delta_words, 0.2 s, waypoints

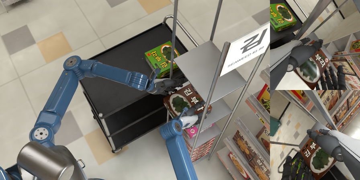R 164 1562 742, -10 37 93, 79 59 -15, 66, tips 98 125 123, 48 204 137, 8 221 141, -33 210 133, -70 175 117. L 154 1560 759, 74 37 -56, -27 -60 -76, 69, tips 97 -124 123, 49 -208 132, 8 -223 138, -32 -210 133, -70 -176 116. Camera 2728, -6 88 47, 100 6 0

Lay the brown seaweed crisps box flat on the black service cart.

R left 4 up 4 near 2 tipaway 2 ccw 2 tipleft 1 close 3t500500500i500499501m500496505r501495507l501495507 L left 3 up 4 near 3 tipnear 2 cw 2 tipright 1 close 5t500500500i499505507m500507509r500506507l501506508
